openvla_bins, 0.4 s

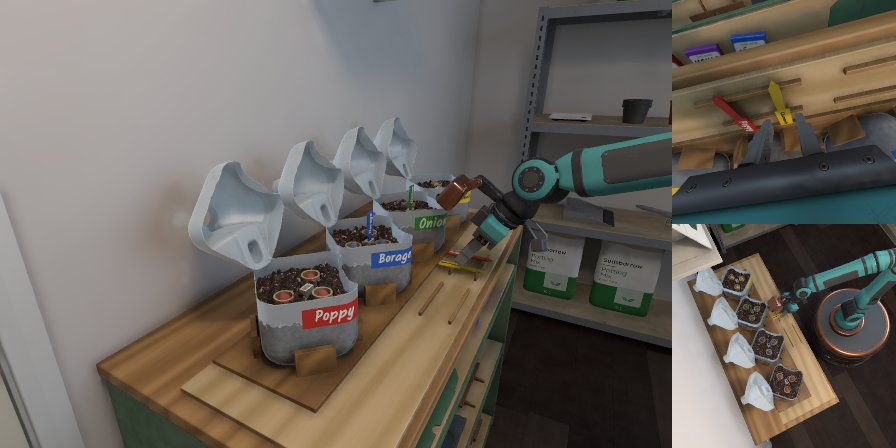R 280 69 886, -47 67 57, -52 32 -80, 32. Camera 436, -2 -93 -36

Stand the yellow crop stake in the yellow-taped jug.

126 138 134 128 129 128 73
